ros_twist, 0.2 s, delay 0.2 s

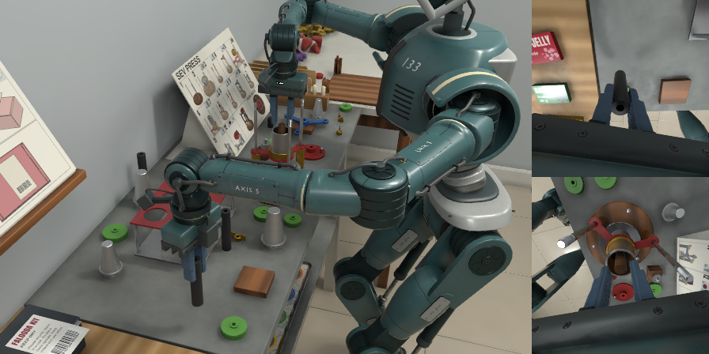R 367 -128 197, 0 0 -100, 94 -34 0, 28. L 556 358 138, 0 0 -100, -57 -82 0, 20. Base. Camera 471 1159 828, -4 -85 -53, -100 5 1

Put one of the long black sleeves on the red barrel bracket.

right_twist: {linear: {x: 0.045, y: -0.104, z: 0.001}, angular: {x: 0.00, y: 0.00, z: 0.00}}
right_gripper: {position: 0.028}
left_twist: {linear: {x: -0.089, y: -0.184, z: 0.095}, angular: {x: 0.01, y: -0.02, z: -0.04}}
left_gripper: {position: 0.015}
cmd_vel: {linear: {x: 0.000, y: 0.000}, angular: {z: 0.00}}
